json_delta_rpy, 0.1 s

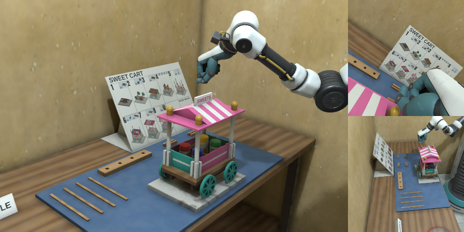R 539 -462 305, 2 -1 -100, 59 -80 2, 0, tips 35 65 102, 21 42 64, 5 40 64, -10 37 59, -22 38 56. Base. Camera 828 643 617, -16 -93 -34, -99 16 3

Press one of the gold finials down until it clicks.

{"arm": {"position": {"x": 2.1, "y": -1.1, "z": -3.8}, "rotation": {"roll": -1.0, "pitch": -1.4, "yaw": -3.9}}}
